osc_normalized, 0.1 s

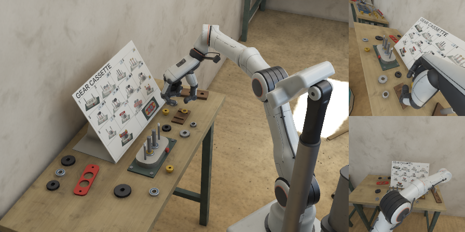R 648 48 83, -19 10 -98, 32 95 4, 14, tips 24 41 155, 24 92 156, 9 62 105, -14 57 94, -30 56 84. Base. Camera -624 947 1246, 65 -44 -62, -57 -82 -1

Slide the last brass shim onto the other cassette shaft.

[0.031, -0.058, -0.095, 0.000, 0.000, 0.000, 0.79, 0.000, 0.000, 0.000, 0.000, 0.000, 0.000, 0.000, 0.000, 0.000, 0.000, 0.000, 0.000, 0.000, 0.000, 0.000, 0.000, 0.000, 0.000]
